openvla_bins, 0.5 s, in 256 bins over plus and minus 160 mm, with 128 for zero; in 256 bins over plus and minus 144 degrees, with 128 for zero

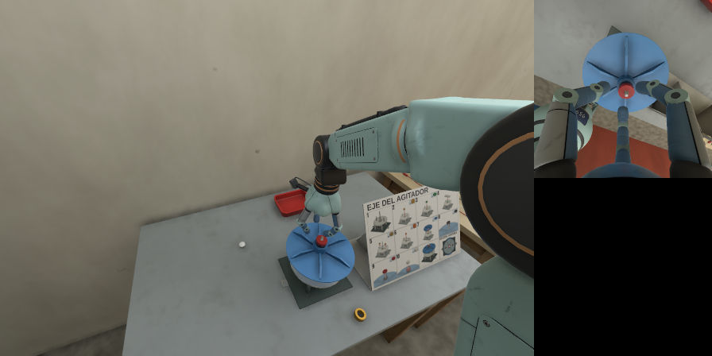R 143 140 602, 0 78 62, 94 -21 27, 43, tips 0 -29 146, 25 15 147, -26 15 146. Base. Camera 721, 0 -79 -61

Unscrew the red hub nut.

141 158 144 128 133 133 76 128 128 128 128 128 128 128 128 128 128 128 128
